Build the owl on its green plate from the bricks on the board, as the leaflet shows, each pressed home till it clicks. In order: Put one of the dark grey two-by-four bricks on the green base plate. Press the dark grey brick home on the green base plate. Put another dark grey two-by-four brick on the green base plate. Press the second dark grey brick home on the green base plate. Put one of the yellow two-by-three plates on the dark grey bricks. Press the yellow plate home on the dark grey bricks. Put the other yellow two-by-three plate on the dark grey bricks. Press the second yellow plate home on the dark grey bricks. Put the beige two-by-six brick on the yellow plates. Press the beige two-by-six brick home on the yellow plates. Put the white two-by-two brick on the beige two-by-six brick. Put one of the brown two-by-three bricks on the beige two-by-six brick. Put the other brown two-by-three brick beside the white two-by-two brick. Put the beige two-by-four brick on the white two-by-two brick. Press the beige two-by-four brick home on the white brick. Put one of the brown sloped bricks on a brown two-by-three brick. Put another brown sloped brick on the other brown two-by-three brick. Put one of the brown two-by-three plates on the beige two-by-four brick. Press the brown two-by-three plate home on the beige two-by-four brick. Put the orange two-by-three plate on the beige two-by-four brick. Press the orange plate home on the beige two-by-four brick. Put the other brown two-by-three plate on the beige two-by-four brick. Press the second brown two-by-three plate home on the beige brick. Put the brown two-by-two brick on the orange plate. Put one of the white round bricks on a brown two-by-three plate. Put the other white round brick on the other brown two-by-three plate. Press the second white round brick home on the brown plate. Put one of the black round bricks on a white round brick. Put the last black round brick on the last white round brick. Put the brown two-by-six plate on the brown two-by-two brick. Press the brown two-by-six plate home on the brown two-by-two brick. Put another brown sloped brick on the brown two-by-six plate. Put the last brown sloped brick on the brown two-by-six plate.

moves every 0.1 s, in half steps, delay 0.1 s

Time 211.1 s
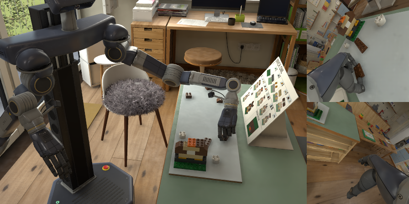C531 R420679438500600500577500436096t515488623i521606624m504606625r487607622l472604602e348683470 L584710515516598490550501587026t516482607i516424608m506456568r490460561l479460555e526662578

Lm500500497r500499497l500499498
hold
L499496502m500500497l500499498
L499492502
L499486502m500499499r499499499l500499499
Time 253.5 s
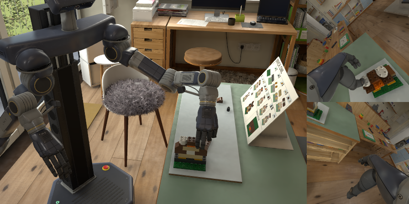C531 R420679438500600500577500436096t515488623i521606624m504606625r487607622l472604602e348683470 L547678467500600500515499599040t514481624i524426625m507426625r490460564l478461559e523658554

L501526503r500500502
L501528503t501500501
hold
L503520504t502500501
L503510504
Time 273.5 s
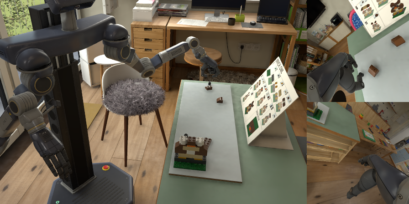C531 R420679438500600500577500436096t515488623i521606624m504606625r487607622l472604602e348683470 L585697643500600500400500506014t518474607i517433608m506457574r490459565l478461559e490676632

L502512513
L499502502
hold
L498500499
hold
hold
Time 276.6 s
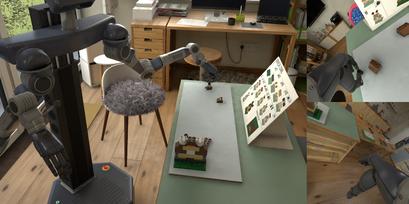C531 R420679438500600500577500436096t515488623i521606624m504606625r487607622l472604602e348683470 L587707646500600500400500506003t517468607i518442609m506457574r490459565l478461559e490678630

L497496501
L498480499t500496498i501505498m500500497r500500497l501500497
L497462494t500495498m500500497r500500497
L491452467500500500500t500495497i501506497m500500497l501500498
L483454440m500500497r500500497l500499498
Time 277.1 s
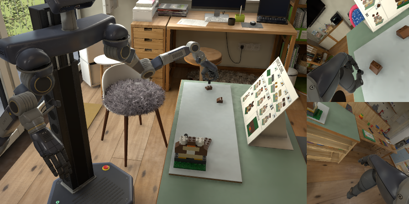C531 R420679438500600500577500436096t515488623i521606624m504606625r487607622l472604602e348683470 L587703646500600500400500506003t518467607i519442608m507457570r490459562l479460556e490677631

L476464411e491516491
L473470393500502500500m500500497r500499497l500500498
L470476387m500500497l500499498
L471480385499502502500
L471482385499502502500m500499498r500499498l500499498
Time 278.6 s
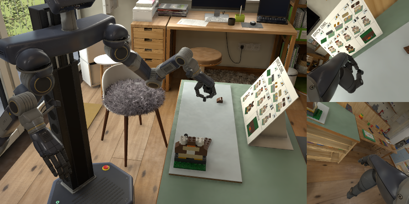C531 R420679438500600500577500436096t515488623i521606624m504606625r487607622l472604602e348683470 L565684556500600501401500511003t518467607i519442608m507456564r490458556l478459551e505682609

L470480387497502501500e553472434
L471480388e549468429
L471482388500502500500e541466418
L470482387500504500500e534466411
L470482387e526466409
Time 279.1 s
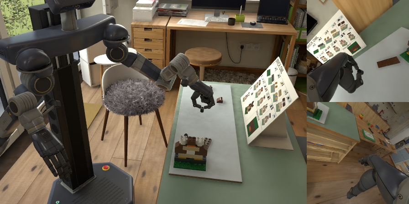C531 R420679438500600500577500436096t515488623i521606624m504606625r487607622l472604602e348683470 L557679524500600500401500513003t518467607i519442608m507456564r490458556l478459551e519674589

L470482387498502499500e519464405
L470482389e511462407
L472486395
L475492406498502499500
L482504435
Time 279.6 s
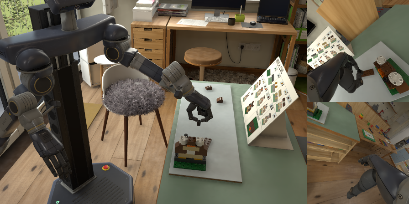C531 R420679437500600500577500436096t515488623i521606624m504606625r487607622l472604602e348683470 L549675493500600500401500514003t518467607i519442608m507456564r490458556l478459551e523664563

L490512465
L496510486
hold
hold
hold
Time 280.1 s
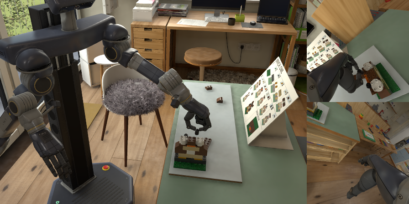C531 R420679438500600500577500436096t515488623i521606624m504606625r487607622l472604602e348683470 L546676482500600500401500515003t518467607i519442608m507456564r490458556l478459551e521662555

hold
hold
hold
L500500504
L502500505
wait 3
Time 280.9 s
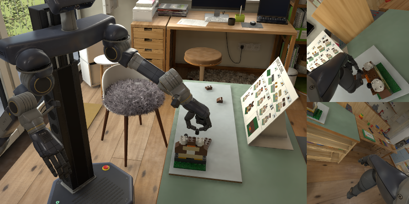C531 R420679438500600500577500436096t515488623i521606624m504606625r487607622l472604602e348683470 L547676483500600500401500515003t518467607i519442608m507456564r490458556l478459551e521663556

L504500500
L510504499
L507510499
L503516504
L501516503
L498514499
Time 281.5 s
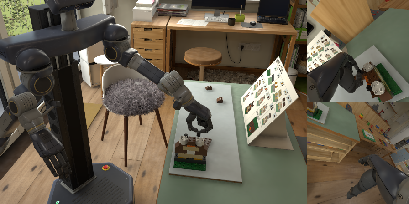C531 R420679437500600500577500436096t515488623i521606624m504606625r487607622l472604602e348683470 L548679482500600500401500515003t518467607i519442608m507456564r490458556l478459551e521664557

L498512499
L497508501
L499506502
L499504502
L501502503
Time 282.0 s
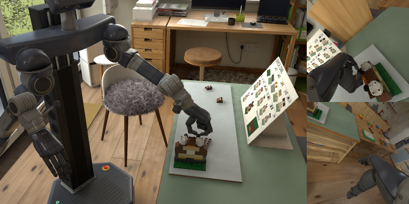C531 R420679437500600500577500436096t515488623i521606624m504606625r487607622l472604602e348683470 L548682482500600500401500515003t518467607i519442608m507456564r490458556l478459551e520665557

L499502502
L499502502
L499502502
hold
hold
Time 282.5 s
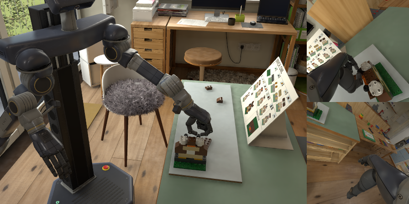C531 R420679438500600500577500436096t515488623i521606624m504606625r487607622l472604602e348683470 L548682482500600500401500515003t518467606i519442608m507456564r490458556l478459551e520666557

hold
L497500501
L495500502
hold
L496502503
L498504503
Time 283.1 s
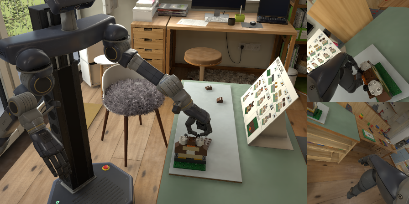C531 R420679437500600500577500436096t515488623i521606624m504606625r487607622l472604602e348683470 L548682482500600500401500515003t518467606i519442608m507456564r490458556l478459551e520666557

hold
L499504502
hold
hold
L499500502
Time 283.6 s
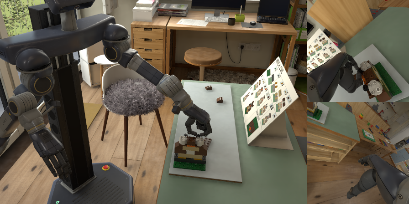C531 R420679438500600500577500436096t515488623i521606624m504606625r487607622l472604602e348683470 L547683482500600500401500515003t518467606i519442608m507456564r490458556l478459551e520666557

L498498503
hold
hold
L498500503
L498504503
Le503496502
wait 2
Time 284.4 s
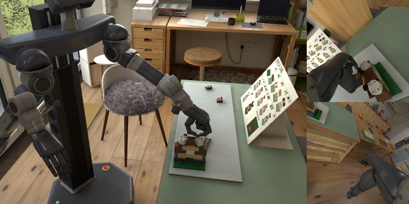C531 R420679438500600500577500436096t515488623i521606624m504606625r487607622l472604602e348683470 L547683482500600500401500515003t518467607i519442608m507456564r490458556l478459551e520666557

L499506502
L499510502
L499510502
L499512502502500501500
hold
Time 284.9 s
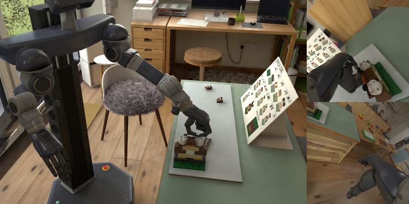C531 R420679438500600500577500436096t515488623i521606624m504606625r487607622l472604602e348683470 L547683482501600500401501515003t518467606i519442608m507456564r490458556l478459551e520666558

hold
L501508503
L501506503
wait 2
L499504502t500498499i500503499
Lt500500499i500501500
L499502502t500502500i500499500
L501498503t500504501i500497500
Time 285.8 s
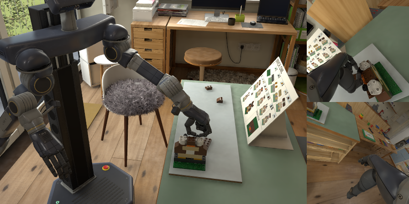C531 R420679437500600500577500436096t515488623i521606624m504606625r487607622l472604602e348683470 L547683482500600500401500515004t518467606i518442607m507456564r490458556l478459551e520666557

L500482504t500504500i500495500
L502464508500502500500t499507500i499491500m500501503r500501502l500501501
L513458526500506500500t499510501i498487500m500500506r500503503l501503503
L529462546498510499500m500500506r500501506l501502505
L542482565498514499500t499505500m500500506r500500504
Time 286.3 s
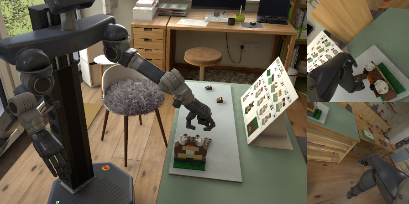C531 R420679437500600500577500436096t515488623i521606624m504606625r487607622l472604602e348683470 L549677486500600500402500518020t517478607i517429607m507456568r490460559l479461553e522663558

L546512574500516500500m500501505r500501503l500500503e508520576
L538550563500518500500r500500502e493538578
L526582544500520500500r500500502l500500502e476552567
L512596523500518500500r500500502e467554550
L504594509500516500500r500500502l500500502
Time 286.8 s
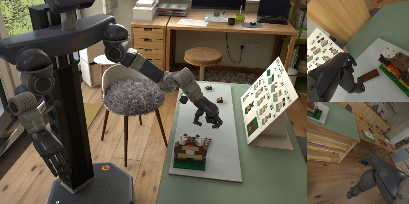C531 R420679438500600500577500436096t515488623i521606624m504606625r487607622l472604602e348683470 L559688501500600500406500534024t516481607i516426607m507457574r490460564l479461558e521672577

L500572504500510500500
L499546502500504500500r500499501
L499522502
L499508502
hold
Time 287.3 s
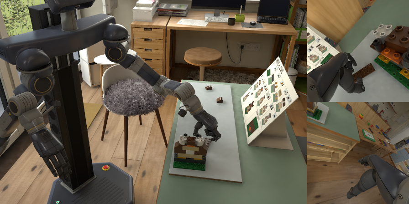C531 R420679438500600500577500436096t515488623i521606624m504606625r487607622l472604602e348683470 L560703501500600501409500541024t516481606i516426607m507457574r491460566l478461559e514680582

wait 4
L498498499
hold
hold
hold
L499518502
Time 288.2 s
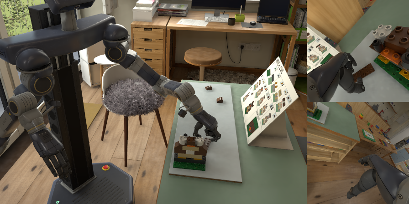C531 R420679438500600500577500436096t515488623i521606624m504606625r487607622l472604602e348683470 L559703501500600501409500540024t516481606i516426607m507457574r491459566l478461559e514680582

L500534500498502499500
L500534500
L499526502
L499514502
L499504502
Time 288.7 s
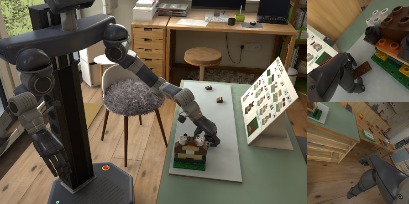C531 R420679438500600500577500436096t515488623i521606624m504606625r487607622l472604602e348683470 L559710501500600500409500541024t516481606i516426607m507457574r491459566l478461559e511683583

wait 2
Lt500496500i500504500
Li500505500
hold
Li500505500
Lt501497500i501505500
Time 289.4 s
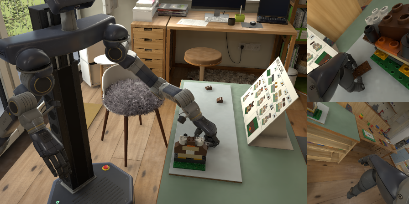C531 R420679438500600500577500436096t515488623i521606624m504606625r487607622l472604602e348683470 L560711501501600500409501541019t516477606i517430607m507457574r491459566l478461559e511683583

Li501505500
Lt501497500i501505500
Lt500499499i500502499
Lt500497498i501504498m500500498r499500498l501499498
Lt500496498m500500497r500500497
Lt500495498i501506498m500500497r500500497l501499497
Lm500500497r500500497
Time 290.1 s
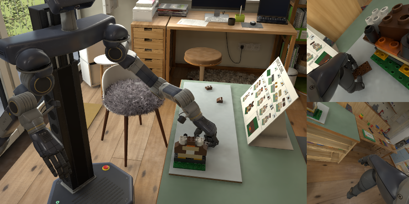C531 R420679438500600500577500436096t515488623i521606624m504606625r487607622l472604602e348683470 L560710501501600500409501541015t517476607i518434608m507457572r490459564l479460558e511683583

Lm500500497r500500497l500500498
Lm500500497r500500497l500500498
hold
Lm500500497r500499497l500499498
L499496502
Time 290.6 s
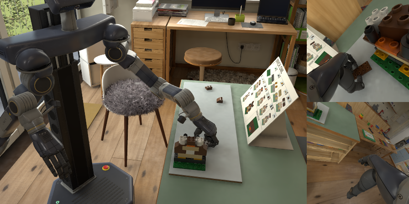C531 R420679438500600500577500436096t515488623i521606624m504606625r487607622l472604602e348683470 L560710501501600500409501541015t517475607i518433608m507457567r490459559l479460554e511683583

L499492502m500500497r500499498l500499498
L500486500e509490500
L500480500m500499498r499499498l500499498e512488500
L499468502499506502500e513486501
L499452502499516502500e518482505
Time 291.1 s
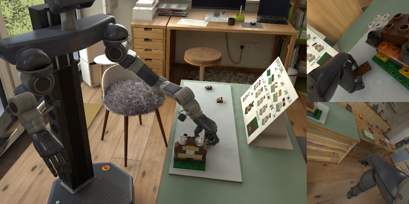C531 R420679438500600500577500436096t515488623i521606624m504606625r487607622l472604602e348683470 L560707501500600500409500542015t517475607i518433608m507456563r490458556l478458551e513682583

L499432502500534500500e526470510
L497416498500552500500e533460511
L490414490500560500500e536454506
L483422481500562500500
L474434469500562500500
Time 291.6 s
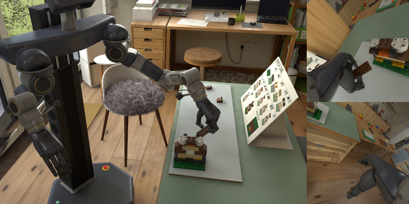C531 R420679438500600500577500436096t515488623i521606624m504606625r487607622l472604602e348683470 L558687499500600500434500575015t517475607i518433609m507456563r490458556l478458551e520673586

L465446460500562500500
L457464450499562502500
L452478443499562502500
L447486436500560500500
L447492436500554500500e506470444
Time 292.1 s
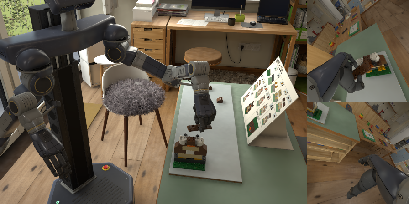C531 R420679438500600500577500436096t515488623i521606624m504606625r487607622l472604602e348683470 L547676485500600500489500599016t517475607i518433609m507456563r490458556l478458551e526663577

L457502450500538500500
L473510471498520499500
L488508489498508499500
hold
L500498504499500502500
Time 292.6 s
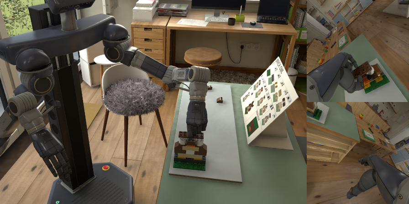C531 R420679438500600500577500436096t515488623i521606624m504606625r487607622l472604602e348683470 L539677475501600500514499599016t517475607i518433609m507456563r490458556l478458551e526659567

L498498503
L499500502500500500500
hold
hold
hold
L501506503497502501500
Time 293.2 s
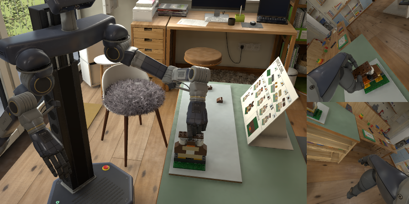C531 R420679438500600500577500436096t515488623i521606624m504606625r487607622l472604602e348683470 L539677475500600500514500599016t517475607i518433609m507456563r490458556l478458551e526659567

L503512504
L503510504499500502500
hold
hold
hold
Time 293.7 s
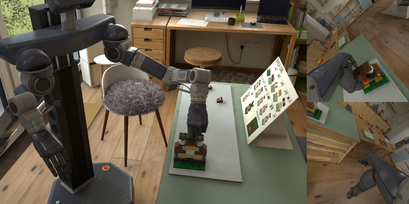C531 R420679438500600500577500436096t515488623i521606624m504606625r487607622l472604602e348683470 L540679476499600499515501599016t517475607i518433609m507456563r490458556l478458551e526661568

hold
L500500500
hold
L499500502
L499502502
hold
L499504502
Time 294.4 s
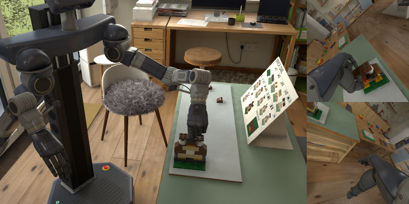C531 R420679438500600500577500436096t515488623i521606624m504606625r487607622l472604602e348683470 L540680475499600499515501599016t517475607i518433609m507456563r490458556l478458551e525661567

L499506502
L499508502
L498508503
L498510503
hold
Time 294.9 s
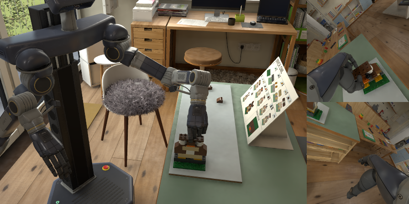C531 R420679438500600500577500436096t515488623i521606624m504606625r487607622l472604602e348683470 L540681475499600499515501599016t517475607i518433608m507456563r490458556l478458551e525662568

Lt499497499i501508497m500499500r500499500
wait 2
Lt500498500i501504499
L501506503t500499500i500500501m500501500r500501500
L501504503t500501500i500498500
L498498503t500503500i500497500
L498488503t499505501i499496500
L499478502t499503500i499496500m500500501r500500501l500500501
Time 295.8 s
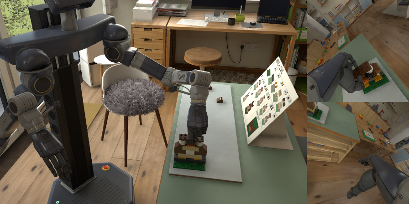C531 R420679438500600500577500436096t515488623i521606624m504606625r487607622l472604602e348683470 L540681475499600499515501599018t517476607i518431608m507456563r490458556l478458551e525662568

L492478498m500501506r500500503l500502504
L483482493r500501503l500501503
L465492480t500499499m500500506r500501506l501502505
L451500473m500500505l500500503
L464508482m500500505l500500503
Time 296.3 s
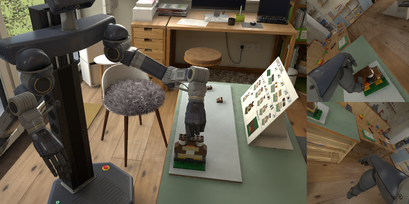C531 R420679438500600500577500436096t515488623i521606624m504606625r487607622l472604602e348683470 L536677473499600499515501599022t516479607i517428608m507457569r490459560l478460555e525660565

L487514495r500500502l500500502
L499518502r500500502
L501518503r500500502
L501520503r500500502l501500501e499506506
L501528503
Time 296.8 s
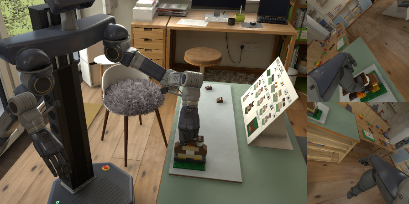C531 R420679438500600500577500436096t515488623i521606624m504606625r487607622l472604602e348683470 L531680470499600499515501599021t517478605i517427608m507457574r490459565l478460558e524662564

L502534501t500501502l501501501
L502540501t499502503
L502540501
L501538498t499504504
L503528499
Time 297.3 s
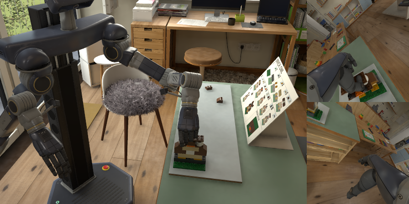C531 R420679438500600500577500436096t515488623i521606624m504606625r487607622l472604602e348683470 L531681471500600499515501599019t517476604i517427608m507457574r490459566l479461560e524662564

L503516499t499505505
L503500499
L502486501t499505505
L503480504t499504504
L505474503
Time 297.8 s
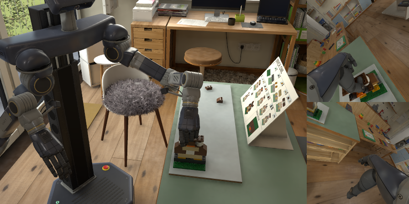C531 R420679437500600500577500436096t515488623i521606624m504606625r487607622l472604602e348683470 L531680470499600500515500599023t516480608i517427608m507457574r490459566l479461560e524661563

L515478502t500498499
L526490499t500497497
L533500498
L531508499
L516512500t500499499
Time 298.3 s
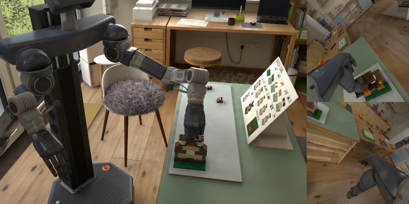C531 R420679437500600500577500436096t515488623i521606624m504606625r487607622l472604602e348683470 L537676469499600499515501599022t516480607i517427608m507457574r490459566l479461560e525658562

L503514502
L499516502
L499520502
L499522502e499506506
L499528502
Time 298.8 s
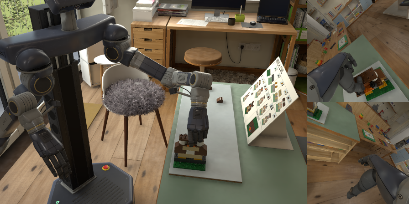C531 R420679438500600500577500436096t515488623i521606624m504606625r487607622l472604602e348683470 L539680469499600499515501599021t516479606i517427608m507457574r490459566l479461560e525660562

L502536501t501501502
L500542500
L500544500t501502503
L500538500t501503504
L500528500t501504505
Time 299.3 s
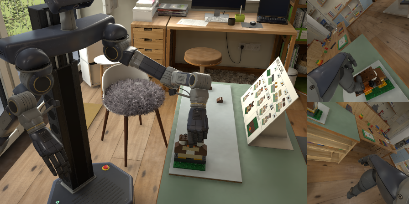C531 R420679438500600500577500436096t515488623i521606624m504606625r487607622l472604602e348683470 L539681470500600499515501599019t516476604i517427608m507457574r490459566l479461560e525660563

L500514500t500505505
L500500500
L499486502t500505506
L501478503
L503474502t500501501
